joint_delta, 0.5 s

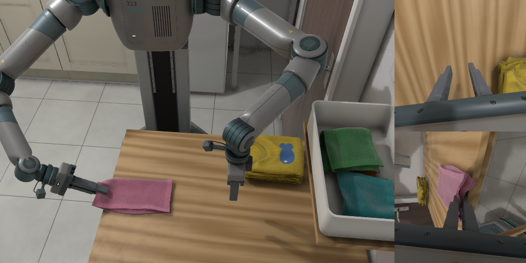R joints 54 47 -80 81 138 -49 -3, 606 -151 23, 1 88 -47, -1 -47 -88, 8. L joints 91 42 -103 88 91 -78 -48, 668 288 130, 0 0 -100, -100 7 0, 40. Torso joints 725. Base. Camera 1388 198 1184, -68 -2 -74, -2 100 -1

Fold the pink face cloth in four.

R744474291661243572901499 B500500500
